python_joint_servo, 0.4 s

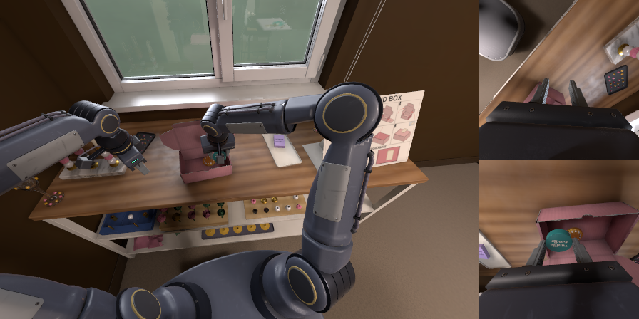R joints -12 35 21 95 -47 56 54, 513 -51 103, 29 0 -96, 0 100 0, 52. L joints 32 22 54 98 -42 71 -24, 471 213 160, 17 -1 -98, 82 55 14, 40. Torso joints 373. Base. Head -14 50. Camera 47 -18 623, 62 -15 -77, -24 -97 0
right.servo_j([-0.202, 0.605, 0.370, 1.652, -0.821, 0.981, 0.943])
right.gripper.move(0.052)
left.servo_j([0.560, 0.382, 0.939, 1.703, -0.735, 1.238, -0.427])
left.gripper.move(0.040)
torso.move(0.373)
base.move(0.000, 0.000, 0.000)
head.move(-0.243, 0.874)

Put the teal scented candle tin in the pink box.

right.servo_j([-0.243, 0.625, 0.364, 1.649, -0.843, 0.970, 0.996])
right.gripper.move(0.050)
left.servo_j([0.594, 0.367, 0.948, 1.707, -0.729, 1.235, -0.504])
